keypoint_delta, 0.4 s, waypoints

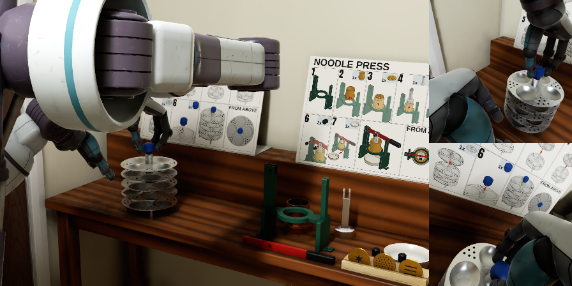R -184 430 1699, -1 100 0, 83 1 56, 24, tips 22 36 152, 34 80 154, 9 81 153. L -275 456 1539, 54 82 19, 33 0 -94, 18, tips 21 -31 153, 23 -85 155, 9 -54 92. Base. Camera 625, 0 24 97, 100 -1 0

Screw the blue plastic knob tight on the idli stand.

R500498500521501475483500519t500497500i500504500m500504500 L500500500499500504502500495t500500500i500500499m500500500 B500500500
